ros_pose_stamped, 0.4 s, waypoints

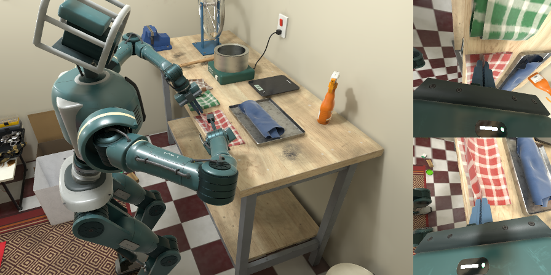R 430 -65 912, 35 66 -66, 89 -1 46, 2. L 424 179 912, 45 -20 -87, 89 0 46, 2. Base. Camera 68 -913 1647, 26 75 -61, 94 -34 -1
right_pose: {position: {x: 0.4298, y: -0.0647, z: 0.9120}, orientation: {x: -0.584, y: -0.700, z: -0.402, w: 0.085}}
right_gripper: {position: 0.0017}
left_pose: {position: {x: 0.4239, y: 0.1791, z: 0.9119}, orientation: {x: 0.700, y: 0.666, z: 0.095, w: 0.237}}
left_gripper: {position: 0.0020}
base: {forward: 0.0000, left: 0.0000, turn_left: 0.000}

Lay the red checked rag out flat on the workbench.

right_pose: {position: {x: 0.4283, y: -0.0650, z: 0.9091}, orientation: {x: -0.581, y: -0.700, z: -0.408, w: 0.080}}
right_gripper: {position: 0.0032}
left_pose: {position: {x: 0.4221, y: 0.1794, z: 0.9087}, orientation: {x: 0.699, y: 0.664, z: 0.101, w: 0.245}}
left_gripper: {position: 0.0035}
base: {forward: 0.0000, left: 0.0002, turn_left: 0.000}
